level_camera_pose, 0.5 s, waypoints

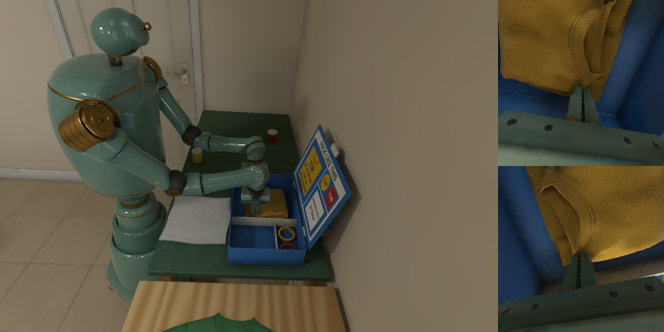R 69 797 769, 4 99 12, 100 -4 -4, 3. L 68 792 911, 6 99 -10, -100 6 -1, 2. Base. Camera 1597, 3 59 80, 100 -5 0
R517699442504599512600496496003 L517698478506599490400506499002 B500500500

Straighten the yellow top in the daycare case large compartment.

R514695443507599512600494496000 L514694478508599490400508499000 B500501500
